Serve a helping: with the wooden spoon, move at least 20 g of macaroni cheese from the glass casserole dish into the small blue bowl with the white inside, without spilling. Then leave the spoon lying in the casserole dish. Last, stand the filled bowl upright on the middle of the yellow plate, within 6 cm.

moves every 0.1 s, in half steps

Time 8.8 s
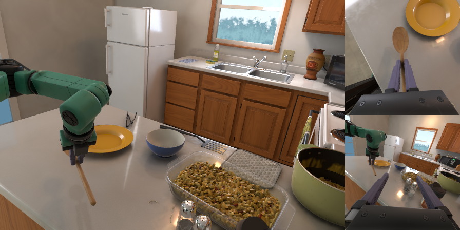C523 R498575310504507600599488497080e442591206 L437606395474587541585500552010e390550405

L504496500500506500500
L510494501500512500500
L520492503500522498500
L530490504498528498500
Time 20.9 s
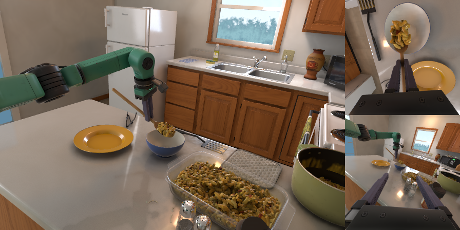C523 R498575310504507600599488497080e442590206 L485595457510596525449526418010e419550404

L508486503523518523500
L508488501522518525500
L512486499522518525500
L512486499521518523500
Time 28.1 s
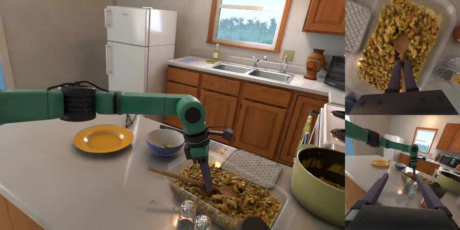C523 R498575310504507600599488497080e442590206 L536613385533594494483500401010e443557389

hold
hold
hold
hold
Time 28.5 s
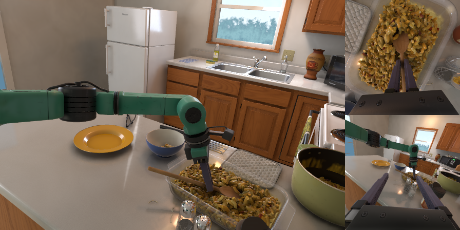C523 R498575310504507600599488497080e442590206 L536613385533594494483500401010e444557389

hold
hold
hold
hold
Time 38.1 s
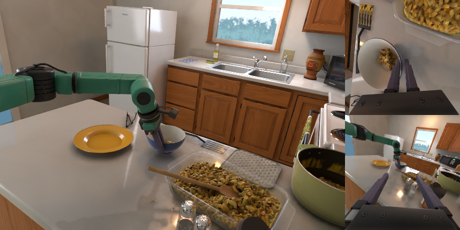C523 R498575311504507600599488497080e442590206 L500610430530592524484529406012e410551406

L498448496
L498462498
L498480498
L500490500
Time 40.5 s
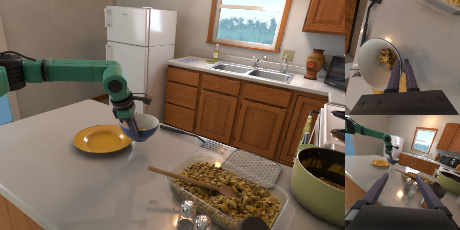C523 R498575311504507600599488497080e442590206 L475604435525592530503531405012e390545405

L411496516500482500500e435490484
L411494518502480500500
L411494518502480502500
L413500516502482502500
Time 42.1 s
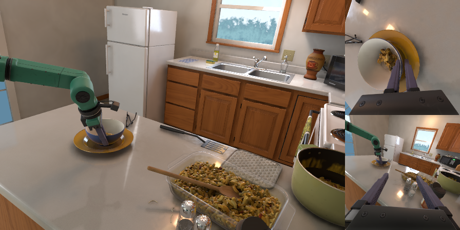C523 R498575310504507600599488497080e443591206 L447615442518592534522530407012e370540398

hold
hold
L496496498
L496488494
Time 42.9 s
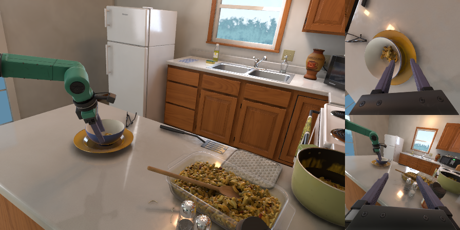C523 R498575311504507600599488497080e442591206 L444605437518592535522530407044e366540395

L475432445500500500503e466490472
L472442444e466490470
L475454447e472496474
L482468461
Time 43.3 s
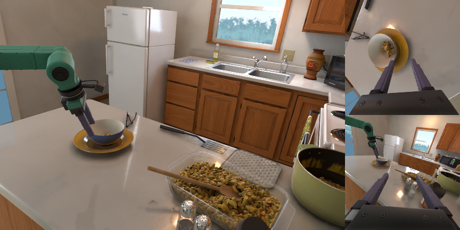C523 R498575310504507600599488497080e443591206 L439594426518592535522531407047e359538389

L488480475
L493490486
hold
L498496498
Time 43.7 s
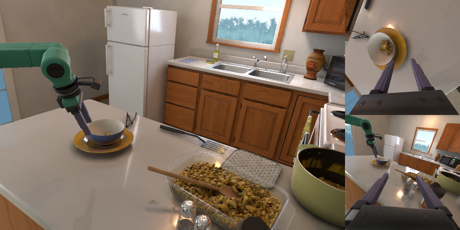C523 R498575310504507600599488497080e443591206 L438592424518592535522530407047e357538387

hold
hold
hold
hold
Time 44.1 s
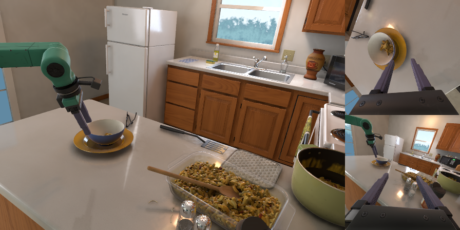C523 R498575310504507600599488497080e443591206 L438592424518592534522530407047e357538387

hold
hold
hold
hold
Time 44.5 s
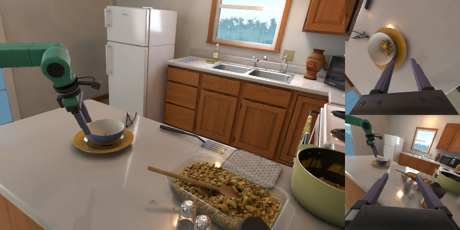C523 R498575310504507600599488497080e443591206 L438592424518592534522530407047e357538387

hold
hold
hold
hold
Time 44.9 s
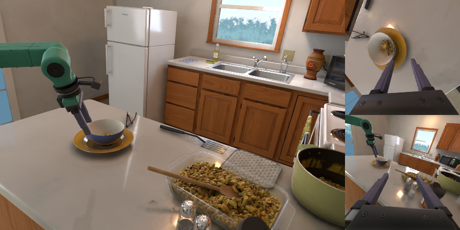C523 R498575310504507600599488497080e443591206 L438592424518592534522530407047e357538387

done
